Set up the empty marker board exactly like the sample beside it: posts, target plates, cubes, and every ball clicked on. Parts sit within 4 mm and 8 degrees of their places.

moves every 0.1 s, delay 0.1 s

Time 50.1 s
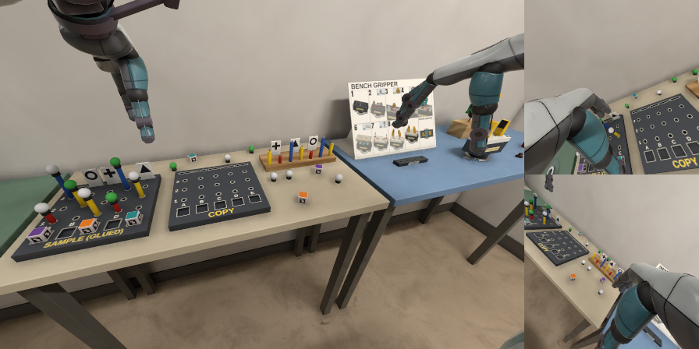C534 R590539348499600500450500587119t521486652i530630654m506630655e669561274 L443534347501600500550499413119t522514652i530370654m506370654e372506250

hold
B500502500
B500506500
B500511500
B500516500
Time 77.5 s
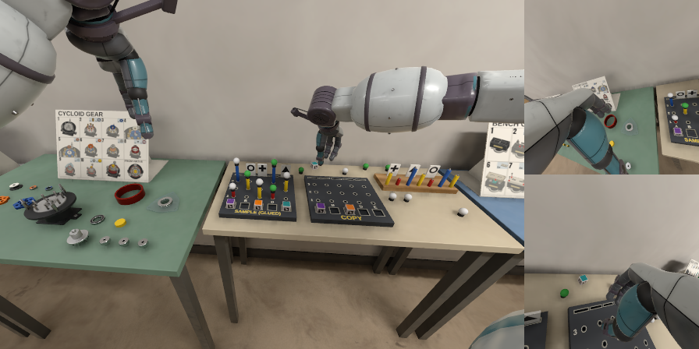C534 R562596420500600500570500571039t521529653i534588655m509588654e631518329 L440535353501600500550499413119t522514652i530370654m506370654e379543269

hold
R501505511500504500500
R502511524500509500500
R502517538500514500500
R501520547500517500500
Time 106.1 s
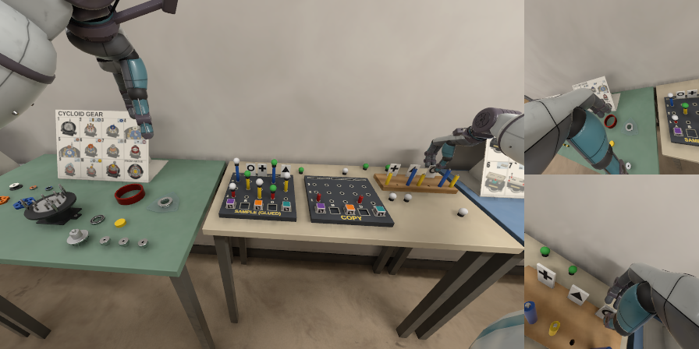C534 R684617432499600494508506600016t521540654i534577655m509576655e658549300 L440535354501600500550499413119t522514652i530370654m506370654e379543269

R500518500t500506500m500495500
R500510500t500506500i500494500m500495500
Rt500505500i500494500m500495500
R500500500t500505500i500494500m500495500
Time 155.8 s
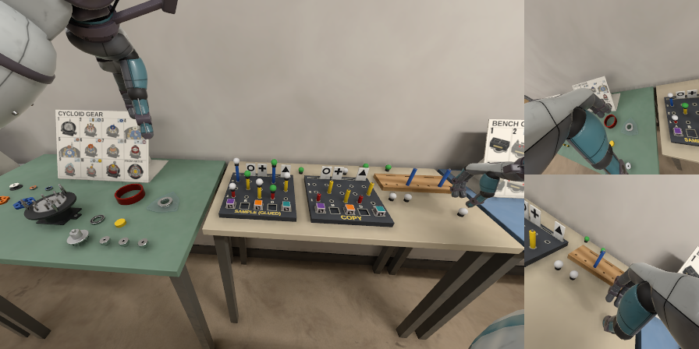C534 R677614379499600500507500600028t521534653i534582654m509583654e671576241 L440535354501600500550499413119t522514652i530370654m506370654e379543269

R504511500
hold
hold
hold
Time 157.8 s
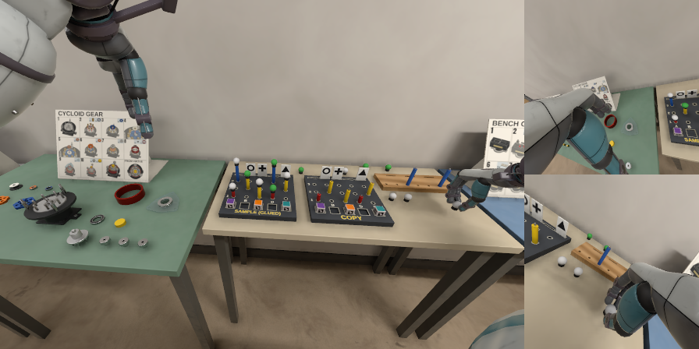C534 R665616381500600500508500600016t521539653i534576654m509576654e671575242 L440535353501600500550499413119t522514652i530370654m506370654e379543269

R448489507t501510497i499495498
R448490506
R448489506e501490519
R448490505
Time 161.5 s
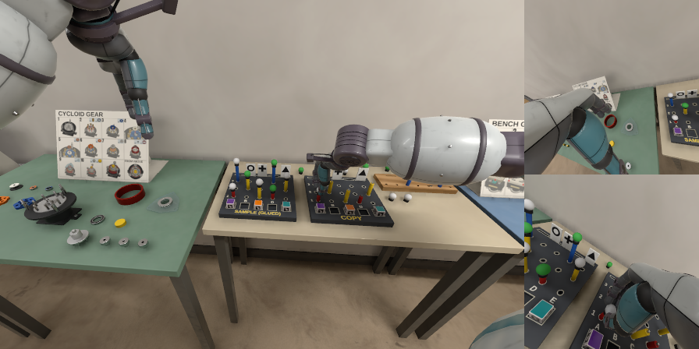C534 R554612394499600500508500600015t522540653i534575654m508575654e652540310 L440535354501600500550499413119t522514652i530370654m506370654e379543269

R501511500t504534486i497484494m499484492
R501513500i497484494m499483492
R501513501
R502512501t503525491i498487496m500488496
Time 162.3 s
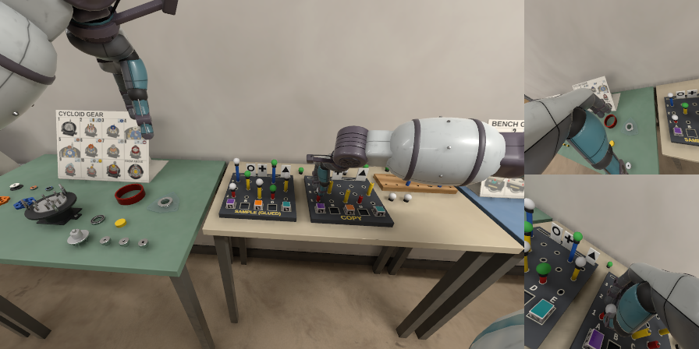C534 R554613394499600500508500600017t521539652i534576654m508576653e652540310 L440535354501600500550499413119t522514652i530370654m506370654e379543269

Rt500500499i500501500m500501500
Rt500498500i500503500m500503500
Rt500497500i500504499m500504500
R500497500
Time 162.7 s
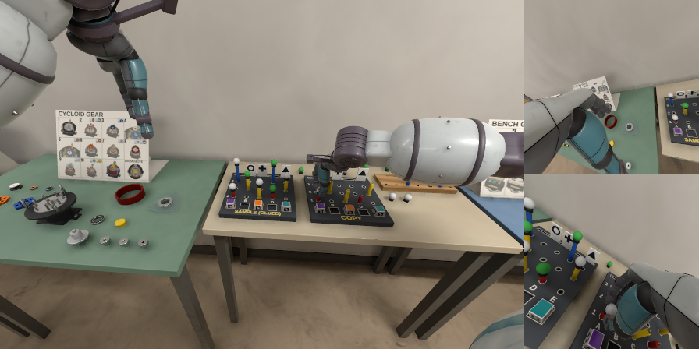C534 R554613394499600500508500600023t521536652i534579654m508580653e652540310 L440535354501600500550499413119t522514652i530370654m506370654e379543269

R500487500i500502500
R504477502500501500500t500498501i500502501m501501501
R518476511501506500500m501501501
R534481520501511500500m501501501
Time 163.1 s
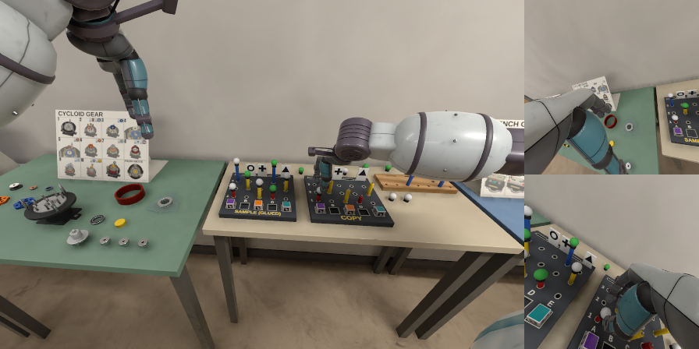C534 R558605396499600501511499599027t521534653i534582654m509581654e654541308 L440535354501600500550499413119t522514652i530370654m506370654e379543269

R543489526501513499500
R545495528502514499500m500501500
R546498528502515499500
R546498529502515499500
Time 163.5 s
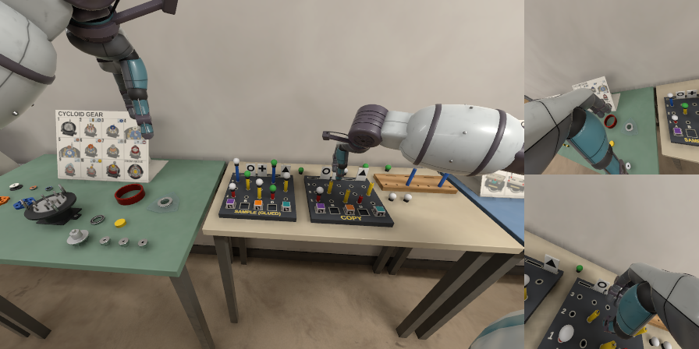C534 R577602408499600503532497595028t521534653i534582654m509582654e656544304 L440535354501600500550499413119t522514652i530370654m506370654e378543269

R546499529502515498500
R546500528502515498500
R546500528502515498500
R546500529503514498500
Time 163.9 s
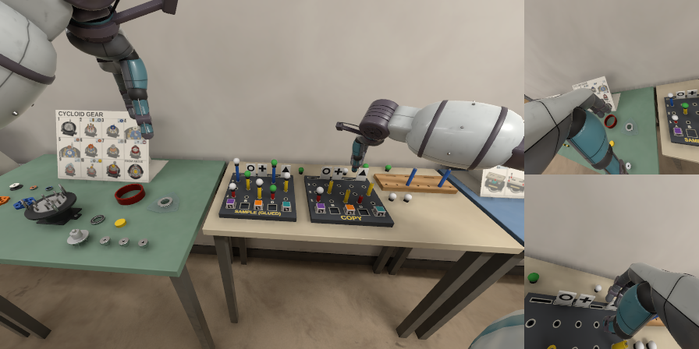C534 R600601422502600505554495584028t521534653i534582654m509583654e656543305 L440535354501600500550499413119t522514652i530370654m506370654e379543269

R545500529503514498500
R545500529502515498500
R546500529502515498500e491491513
R546500529502515497500e489493515 Le500501500
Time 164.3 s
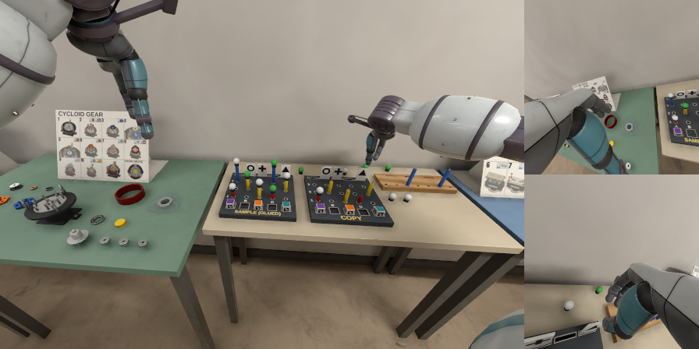C534 R617601433504600506569492572028t521534653i534582654m509583654e653540309 L440535353501600500550500413119t522514652i530370654m506370654e379543269

R546501529502515497500e488491517
R545503529502515497500e485489520
R544507529502514497500e482490522
R542514527501513497500e479493523
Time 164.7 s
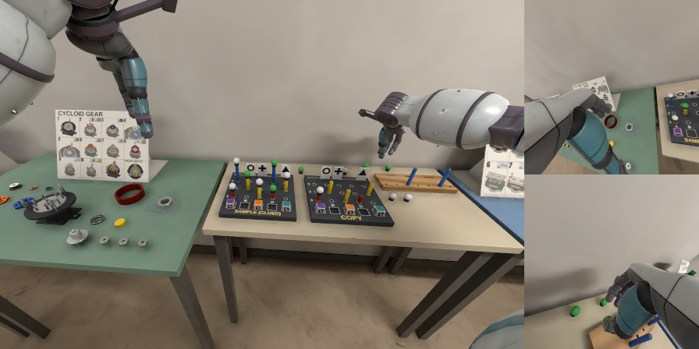C534 R640603446509599506584489553028t521534653i534582654m509583654e646536317 L440535354501600500550500413119t522514652i530370654m506370654e379543269

R536524524501512497500
R528531519502510498500
R515530511
R505524504
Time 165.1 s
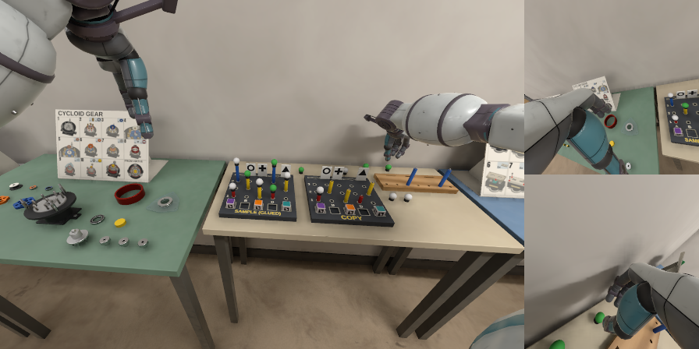C534 R650614452511599506589488543028t521534653i534582654m509583654e638535326 L440535353501600500550499413119t522514652i530370654m506370654e379543268

R501513500501500499500
hold
hold
hold
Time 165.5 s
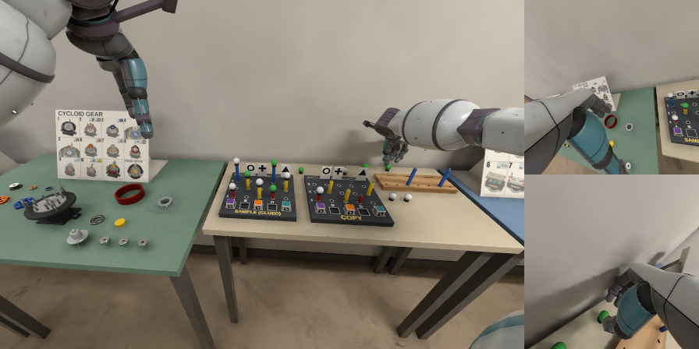C534 R650617453512599507589487543028t521534653i534582654m509583654e637536327 L440535353501600500550499413119t522514652i530370654m506370654e379543269

R500509500
R500517500t500501500i500499500m500499500
R500519500t500505500i500495500m500495500
R500515500
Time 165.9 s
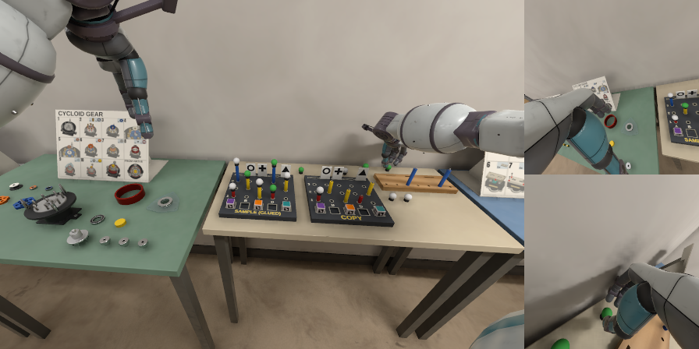C534 R650623452512599507589486543022t521537653i534579655m509580654e636537328 L440535353501600500550499413119t522514652i530370654m506370654e379543269

R500509500t500504500i500495500m500495500
Rt500504500i500495500m500495500
Rt501500500i499500500m501500500
Rt501504499i499499499m500499499
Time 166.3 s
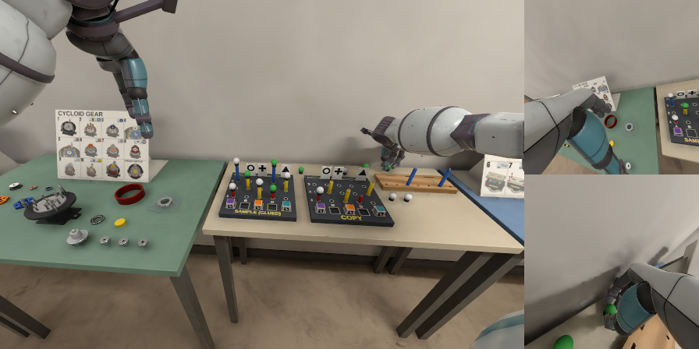C534 R650624453512599507589486543019t522538653i534577655m509577655e635537328 L440535353501600500550499413119t522514652i530370654m506370654e379543269

Rt501509497i499497498m500497498
R500499499t501511497i499495498m499496498
R497490497500499500500t500510497
R493481493500497500500i499494499m500495499
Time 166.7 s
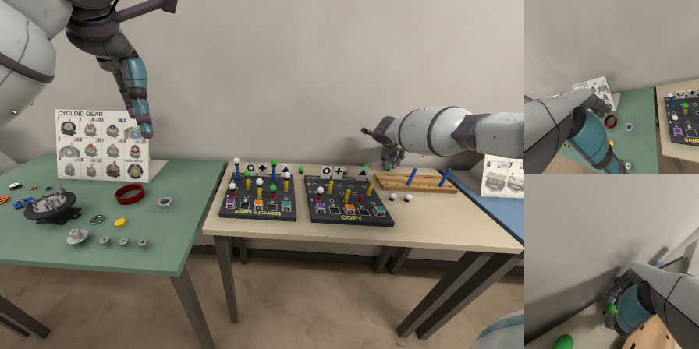C534 R649622452512599507589486544016t522540653i533577654m508577654e636537327 L440535353501600500550499413119t522514652i530370654m506370654e379543268

R484477482500491500500
R475478471500486500500
R470481465500484500500
R468483464499483500500
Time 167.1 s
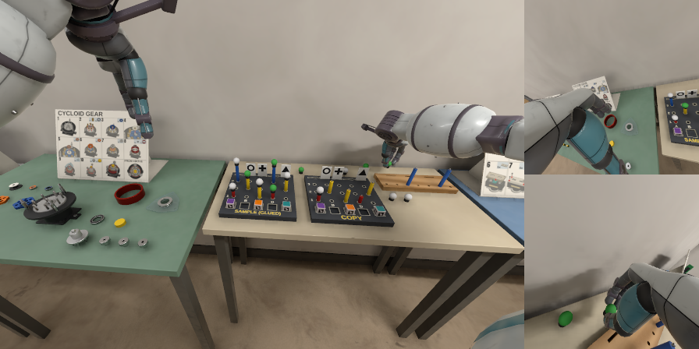C534 R640614442511599509580485558016t521540653i533576655m509577655e649539313 L440535353501600500550499413119t522514652i530370654m506370654e379543269

R467485464499483501500
R466486464499483501500
R466487463499482501500e521518466
R466487463499482501500
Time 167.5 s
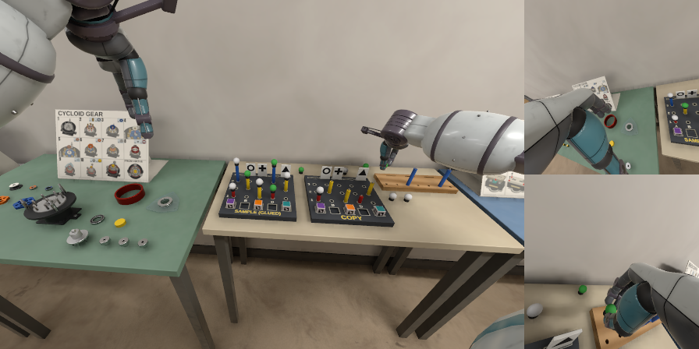C534 R625607426509599512562485577016t521540653i533576655m509577655e660548298 L440535353501600500550499413119t522514652i530370654m506370654e379543269

R467487463499482501500
R466486463499482501500
R466488463499482501500
R466489463499482501500
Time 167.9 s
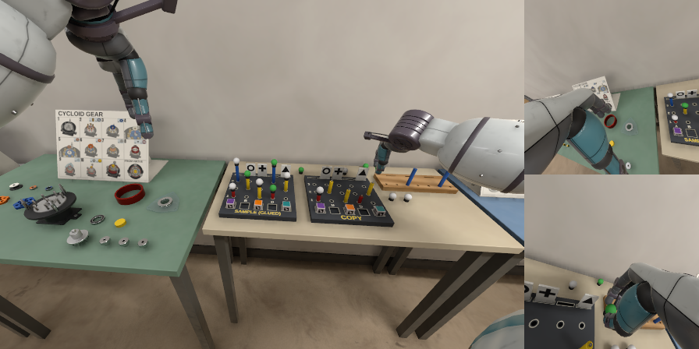C534 R610601410505599514540485591016t521540653i533576655m509577655e665555285 L440535353501600500550499413119t522514652i530370654m506370654e379543269

R466493463499482501500e508512476
R466498463499482501500e506509479
R469509467499483501500e506509479
R475519473499486501500e504508483
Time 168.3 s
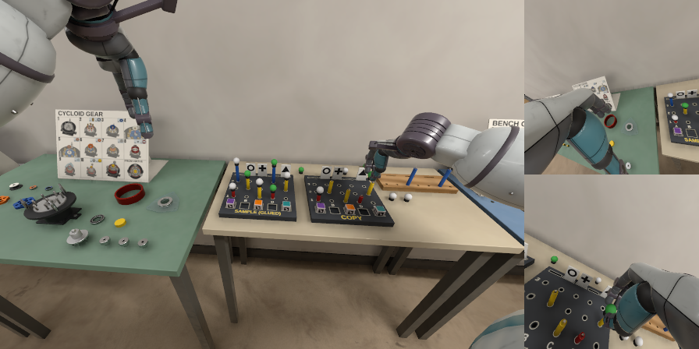C534 R594602394501599514513486598016t521540653i533576655m509577655e668560276 L440535354501600500550499413119t522514652i530370654m506370654e379543269

R485524483499492501500e502504490
R494523493e501502495
R498514499499499501500e501500498
R500505500
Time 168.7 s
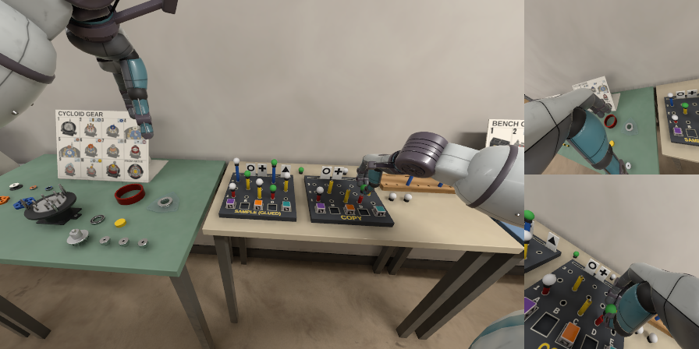C534 R591609391500599514508486599016t521540653i533576655m509577655e669561273 L440535354501600500550499413119t522514652i530370654m506370654e379543269

hold
hold
hold
R499503500502500499500
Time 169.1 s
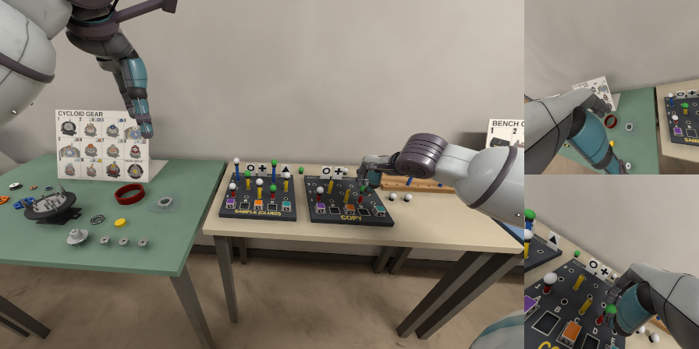C534 R592609391500599514508486599016t521540653i533576655m509577655e669561273 L440535353501600500550499413119t522514652i530370654m506370654e379543269

R499505499503500498500
R500506499502500498500
R500506499501500499500
R500505500
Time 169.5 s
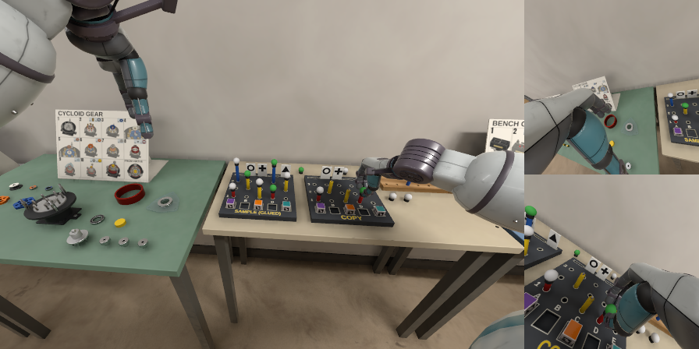C534 R592611390502599516508484598016t521540653i533576655m509577655e669561272 L440535353501600500550499413119t522514652i530370654m506370654e379543269

R500504500
Ri500495498m499495497
R500501500
hold
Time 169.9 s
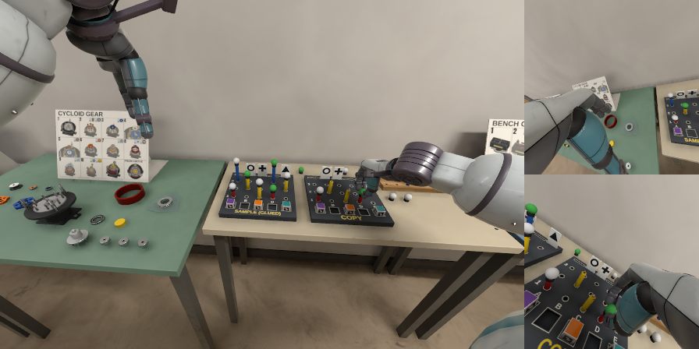C534 R592612390502599516508483598016t521540653i534576654m508576654e669561272 L440535353501600500550499413119t522514652i530370654m506370654e379543269

hold
R500505500t501513497i499494499m500494498
R500509500t502524492i498489496m500488495
R501511500t504533487i497484494m500484493
R501513500
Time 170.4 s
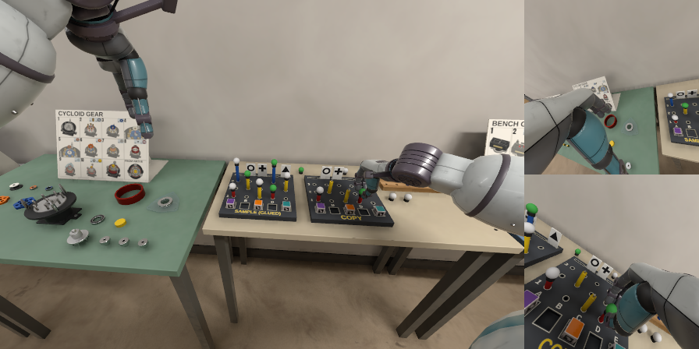C534 R591613391502598517508483598014t521541652i534575654m509576653e669561272 L440535354501600500550500413119t522514652i530370654m506370654e379543269

R501513501i497484494m499483492
R501512501t503525491i497487496m499488495
R501507501t501509498i499496499m500496499
R501501501t500499500i500501500m501500500
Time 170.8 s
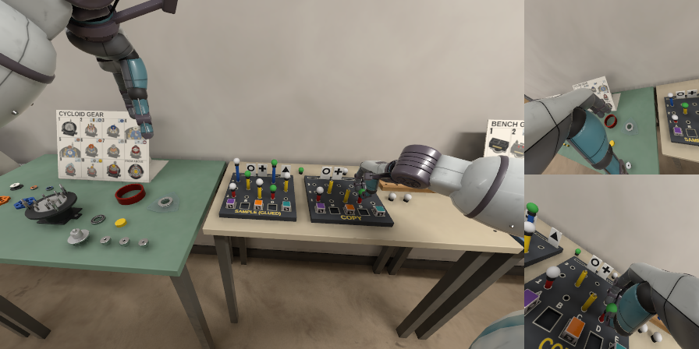C534 R591613391503598517508482598014t521542652i534576654m508577653e669562273 L440535354501600500550500413119t522514652i530370654m506370654e379543269

R501501501
Rt500499500m500500499
Ri500501500m500501500
Rt500498500i500503500m500503500
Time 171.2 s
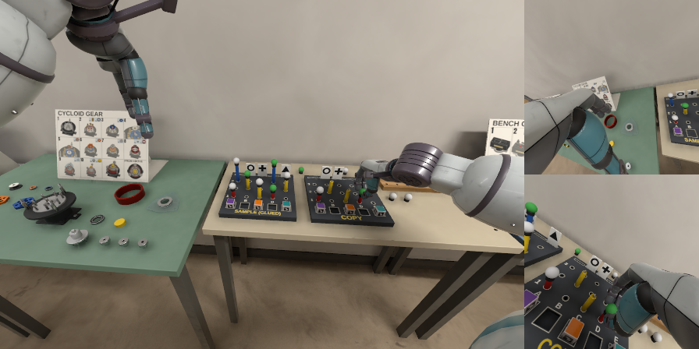C534 R592613390502599517508483598019t521539653i534577654m509578653e669562272 L440535353501600500550499413119t522514652i530370654m506370654e379543269

Rt500497499m500504500
Ri500502499
R500495500t500498500i500502500m500501500
R500484500t500498501m500500501
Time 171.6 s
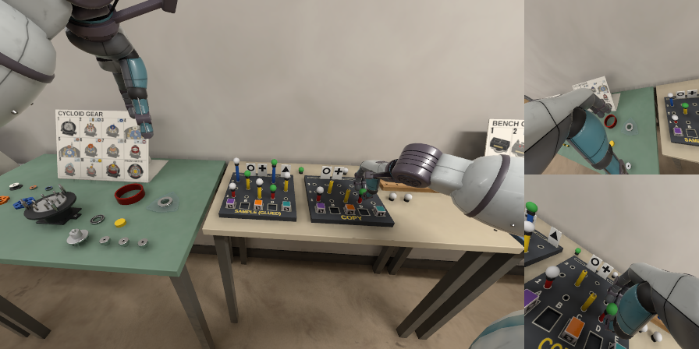C534 R592613390502599516508483598025t521536652i534580654m509582653e669562272 L440535353501600500550499413119t522514652i530370654m506370654e379543269

R507475502t500499501i499499501m500499501e501499497
R523474506499500500500t501503501i499496501m500496501e503501490
R539478510t501501500i499500500m500499500e503503486
R549485513498500501500t501513497i499494498m500494498e503506484
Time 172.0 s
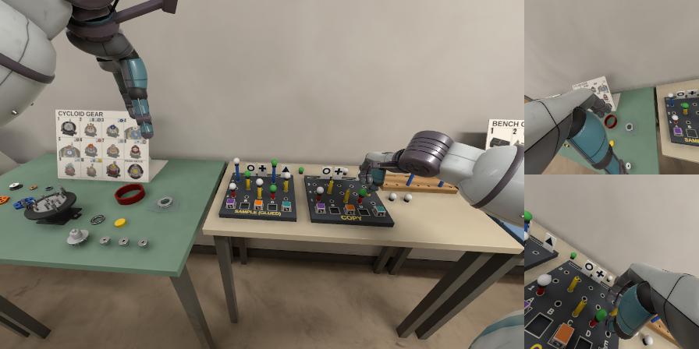C534 R598603392502599516508484598022t521537653i534579655m509580655e670562268 L440535354501600500550499413119t522514652i530370654m506370654e379543269

R553491514498500501500t500501500i500499500m500498500e503506484
R554493515498500500500t500504499i500497499m500497499e502505488
R553494515498500500500t501513496i499492498m499493497e501502493
R553495515t500496501i500501500m500501500e501500495
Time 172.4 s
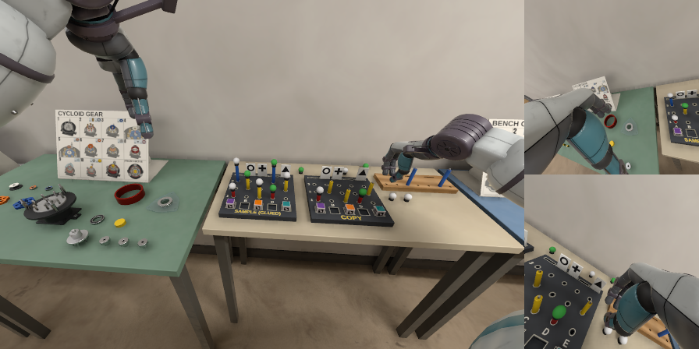C534 R624599399501599512507488599008t522545651i533574653m509574653e671564263 L440535354501600500550500413119t522514652i530370654m506370654e378543269

R553496514499500500500t500502500i500499500m500498500e501498497
R554496514498500500500t499490503i501505502m500505503
R553495514
R553495514499501500500m500503501
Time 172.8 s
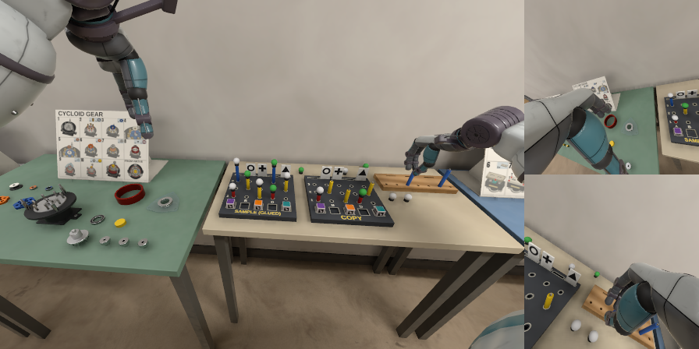C534 R644597404500600510507490599014t521542652i533576654m509576654e671564264 L440535354501600500550500413119t522514652i530370654m506370654e379543269

R553496514498501500500
R553496515498500500500e498493514
R552497515e498491516
R551500514499500499500e497492517
